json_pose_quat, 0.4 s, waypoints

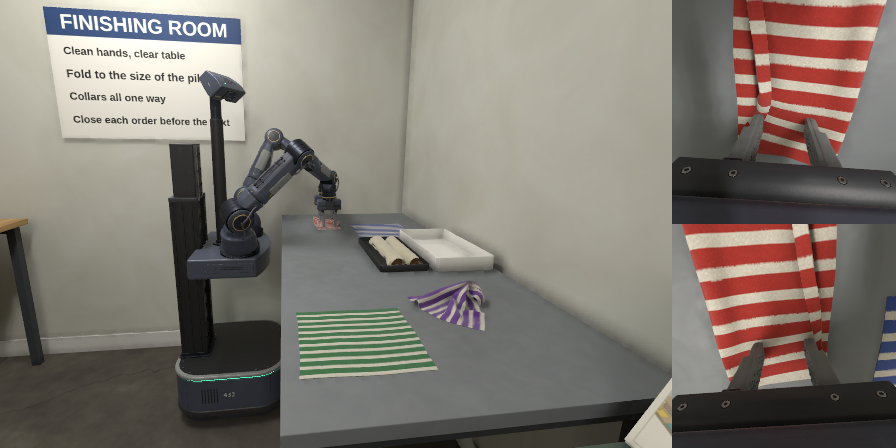R 458 71 15, 3 0 -100, 100 0 3, 44. L 458 221 15, 3 0 -100, -100 0 -3, 45. Base. Camera 235 -1595 401, 15 96 -22, 99 -15 1
{"right": {"position": [0.458, 0.071, 0.015], "rotation": [0.011, 0.706, 0.708, 0.011], "gripper": 0.044}, "left": {"position": [0.458, 0.221, 0.015], "rotation": [0.011, -0.707, 0.707, -0.012], "gripper": 0.045}, "base": [0.000, 0.000, 0.000]}

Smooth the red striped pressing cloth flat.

{"right": {"position": [0.464, 0.071, 0.014], "rotation": [0.011, 0.706, 0.708, 0.010], "gripper": 0.056}, "left": {"position": [0.463, 0.221, 0.014], "rotation": [0.007, -0.708, 0.706, -0.007], "gripper": 0.056}}
